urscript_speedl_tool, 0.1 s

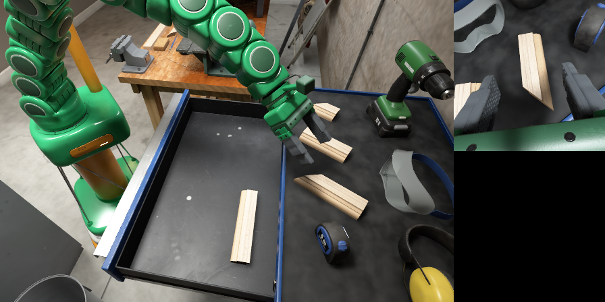R 182 414 357, 60 62 -50, -64 0 -77, 72. Camera 651, -1 76 65, 100 2 0

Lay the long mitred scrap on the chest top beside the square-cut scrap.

speedl(in_tool([-0.005, -0.003, -0.020, -0.03, 0.03, 0.00]), a=5)
rq_move(60)
